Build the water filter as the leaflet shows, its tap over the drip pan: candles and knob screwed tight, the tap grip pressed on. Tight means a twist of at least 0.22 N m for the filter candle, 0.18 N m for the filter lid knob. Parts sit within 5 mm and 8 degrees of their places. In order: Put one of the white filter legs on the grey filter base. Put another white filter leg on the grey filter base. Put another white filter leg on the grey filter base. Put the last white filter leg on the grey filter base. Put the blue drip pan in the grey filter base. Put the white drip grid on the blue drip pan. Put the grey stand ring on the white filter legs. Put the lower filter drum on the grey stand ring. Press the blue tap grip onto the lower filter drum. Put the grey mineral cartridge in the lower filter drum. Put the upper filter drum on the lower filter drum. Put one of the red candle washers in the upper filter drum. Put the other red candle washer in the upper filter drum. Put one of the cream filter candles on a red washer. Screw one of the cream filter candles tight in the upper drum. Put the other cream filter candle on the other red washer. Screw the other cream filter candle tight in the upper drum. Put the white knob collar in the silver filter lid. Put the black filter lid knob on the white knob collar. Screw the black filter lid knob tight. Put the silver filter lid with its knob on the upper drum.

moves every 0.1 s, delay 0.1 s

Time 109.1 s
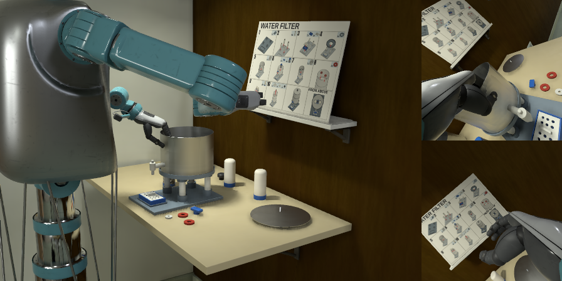C513 R524554608504513599600504495036t515521624i523572625m506572625e502531493 L455607668520598504402520496000t526442612i520427627m504441627e349570665

L500501500500500500500t499504502i500498500m500497500
R500500500 L500501500t494523510i502494499m501489499
Lt492535512i503489499m502485499
Lt492532509i503487498m502486499
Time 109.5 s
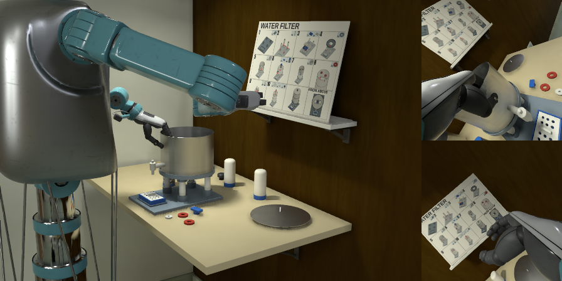C513 R524554608504513599600504495036t515521624i523572625m506572625e502531493 L455607668520598504402520496004t524449615i520423626m504436627e349570665

L500498500t495521504i504490498
L502488500t497510501i502499499
L504476500i500504501
L505469501i499507501
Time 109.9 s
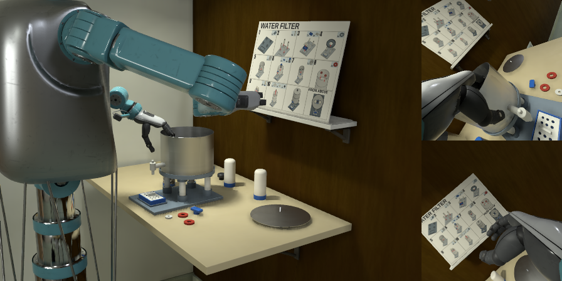C513 R524554608504513599600504495036t515521624i523572625m506572625e502531493 L455605667520598504402520496049t516481624i525411624m506423626e350569666

L505467502t499501500i499506501m501500500
L505465507499498501500i500506500
L504466515499495503500i500505500
L502470527498492505500t500501500i500504500
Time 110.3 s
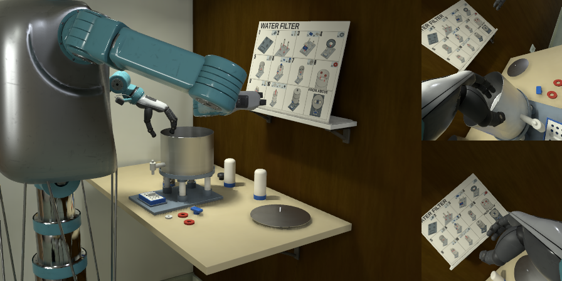C513 R524554608504513599600504495036t515521624i523572625m506572625e502531493 L457591669520598504402520495047t515483624i524419625m506422626e354567671

L500474537498489506500
L499477542498487507500
L499478543497487507500
L499480539497488507500
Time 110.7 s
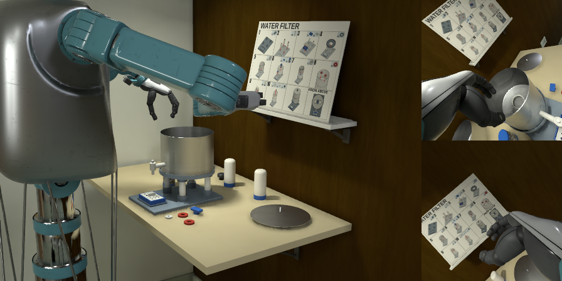C513 R524554608504513599600504495036t515521624i523572625m506572625e502531493 L457580683511599503403511480046t515484624i524423625m507422626e361562678

L499482534498490506500
L499486526499492505500
L499490519499494504500
L499494511
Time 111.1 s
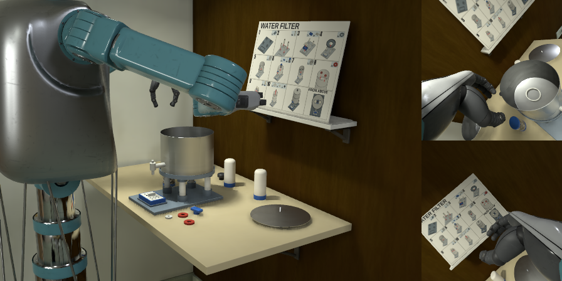C513 R524554608504513599600504495036t515521624i523572625m506572625e502531493 L456572697502600500406502465046t515484624i524423625m507422626e367556684

L500498504
hold
hold
hold
B500501500
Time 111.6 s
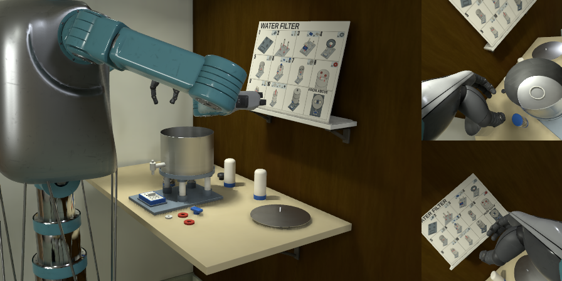C513 R524554608504513599600504495036t515521624i523572625m506572625e502531493 L456571700500600500407500463046t515484624i524423625m507422626e369555685

B502507500
B506520500
B511534501
B515545501
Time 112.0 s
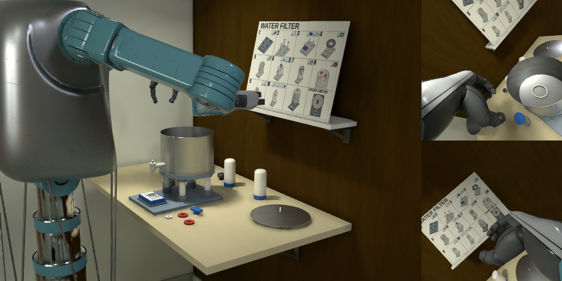C513 R522554612504513599600504495036t515521624i523572625m506572625e501531497 L454570705500600500407500463046t515484624i524423625m507422626e368555689

B517552501
B517555501
B517554502
B516549502
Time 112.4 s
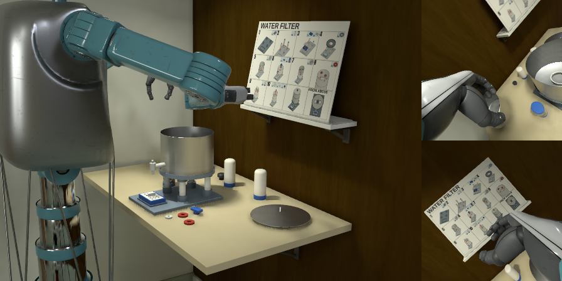C513 R516554637504513599600504496036t515521624i523572625m506572625e495531519 L447571729500600500407500462046t515484624i524423625m507422626e361555711

B513540501
B509529500
B505515500
hold
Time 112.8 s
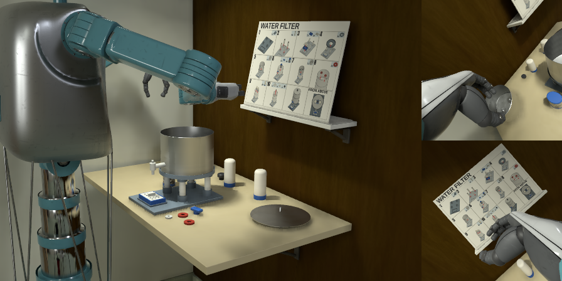C513 R511554655503514599600504496036t515521624i523572625m506572625e491531539 L442571746500600499407500462046t515484624i524423625m507422626e356555729

hold
hold
hold
hold
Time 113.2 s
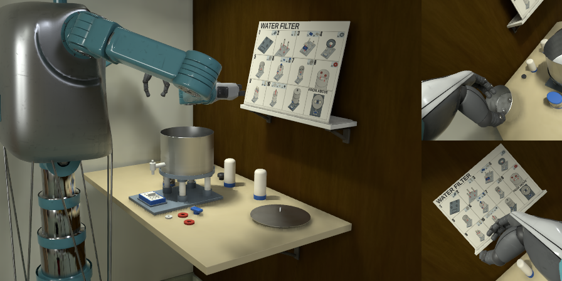C513 R511554654503513599600504496036t515521624i523572625m506572625e490531539 L443571746500600500407500462046t515484624i524423625m507422626e356555730

hold
hold
R499507500498496497500t500498500i500503500m500503500e501497499
R498514500496492494500t500492500i500508500m500508500e501495498
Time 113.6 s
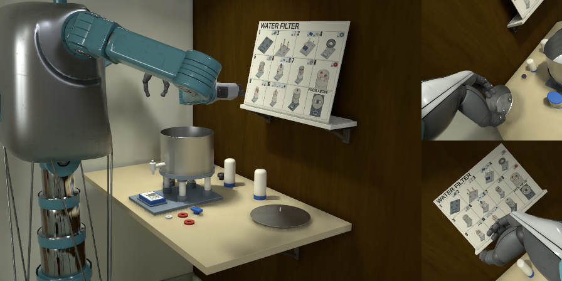C513 R511555654503514599600504497036t515521624i523572625m506572625e490531539 L442571746500600500407500462046t515484624i524423625m507422626e356555730

R496519497494489491500t500488500i500512500m500512500e498497495
R493521494493487489500e496500492
R490523492493486489500
R490523493493486489500
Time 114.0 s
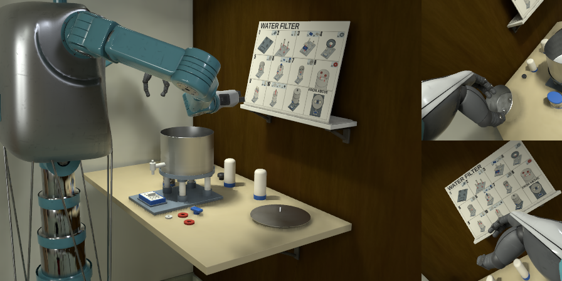C513 R508563652489523597599490514058t515510625i524584625m506584625e490530538 L442571746500600500407500462046t515484624i524423625m507422626e356555730

R491523493493487489500
R491523493493487489500
R491523493493486489500
R490523493492486488500
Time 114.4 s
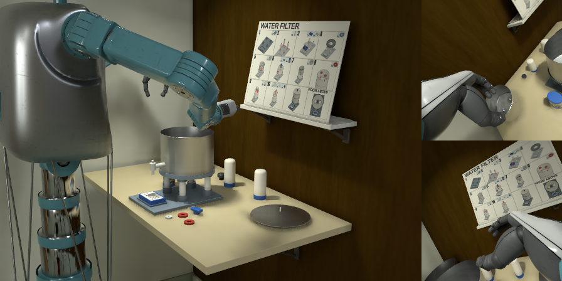C513 R503573649475535590591477535060t515509624i524584625m506584625e488532535 L442571746500600500407500462046t515484624i524423625m507422626e356555730

R490523493492487488500
R490523494493487489500
R490523494493486489500
R490523494492486488500
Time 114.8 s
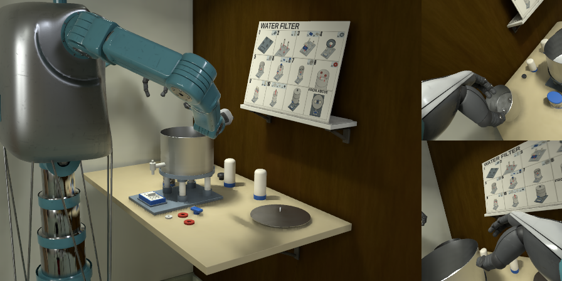C513 R499584646465550579577467554060t515509624i524584625m506584625e487533534 L442571746500600500407500462046t515484624i524423625m507422626e356555730

R490522494492486488500
R489522494493486489500
R489522494493486489500
R489523494493486489500
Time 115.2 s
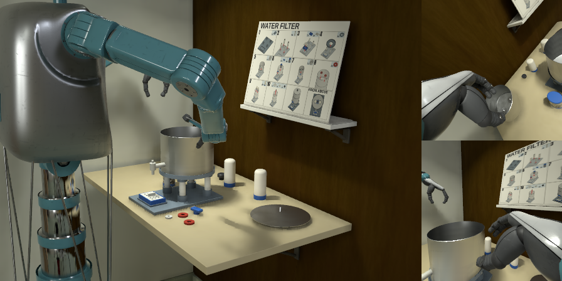C513 R494594643460564566558462572060t515509624i524584625m506584625e490531538 L442571746500600500407500462046t515484624i524423625m507422626e356555730

R489523494492486488500
R489522495492486488500
R489522494493487489500
R489523494493487489500
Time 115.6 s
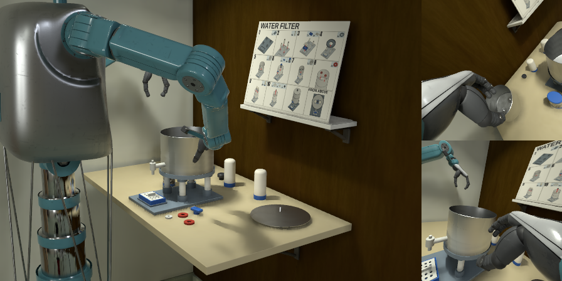C513 R490605640461577550535463586060t515509624i524584625m506584625e493529544 L442571746500600500407500462046t515484624i524423625m507422626e356555730

R489523494492486488500e507495519
R488523495492486488500e507494521
R488523495493487489500e505498518
R488523494493487489500e503502516
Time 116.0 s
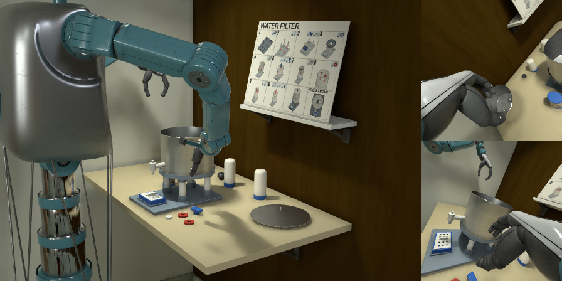C513 R485615637467588534511468594060t515509624i524584625m506584625e495528551 L442571746500600500408500462046t515484624i524423625m507422626e356555730

R488523494492486489500
R488523494492486489500
R488523494493486488500
R488523494493486488500
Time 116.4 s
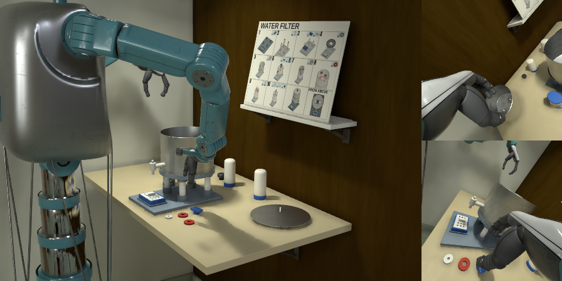C513 R480626633477596518487479597060t515509624i524584625m506584625e496528558 L442571746500600500407500462046t515484624i524423625m507422626e356555730

R489522496493486489500
R492521498494486489500
R496518500497486488500
R499516502498486488500
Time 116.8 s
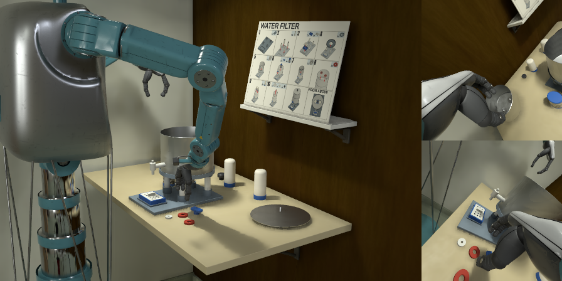C513 R477635631491599506465491593060t515509624i524584625m506584625e497530567 L442571746500600500407500462046t515484624i524423625m507422626e356555730

R503513505500485489500
R508511508502484489500
R511507510503484490500
R514504512504485491500
